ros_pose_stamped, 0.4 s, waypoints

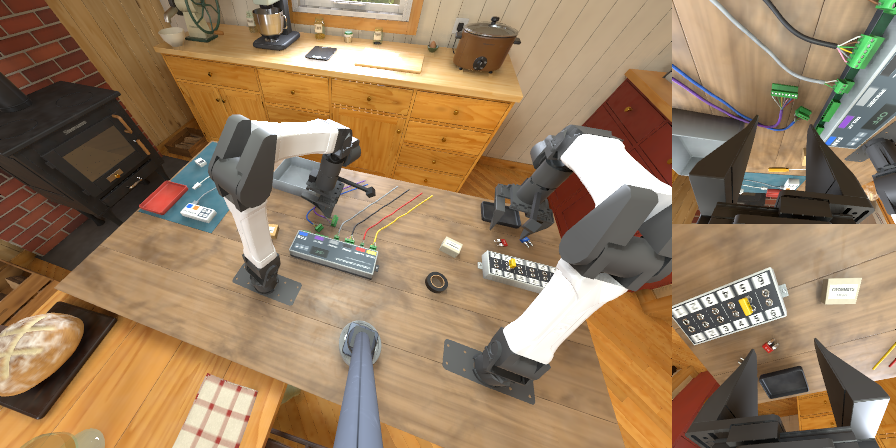R 397 -295 121, -4 -1 -100, 6 100 -2, 75. L 334 201 76, -6 24 -97, -100 -4 5, 64. Camera -92 26 635, 54 21 -81, 35 -93 0
right_pose: {position: {x: 0.3966, y: -0.2953, z: 0.1206}, orientation: {x: -0.032, y: -0.999, z: 0.007, w: 0.021}}
right_gripper: {position: 0.0750}
left_pose: {position: {x: 0.3342, y: 0.2006, z: 0.0759}, orientation: {x: -0.712, y: 0.691, z: 0.104, w: 0.067}}
left_gripper: {position: 0.0640}

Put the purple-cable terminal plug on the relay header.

left_pose: {position: {x: 0.3341, y: 0.2003, z: 0.0658}, orientation: {x: -0.713, y: 0.690, z: 0.101, w: 0.069}}
left_gripper: {position: 0.0646}
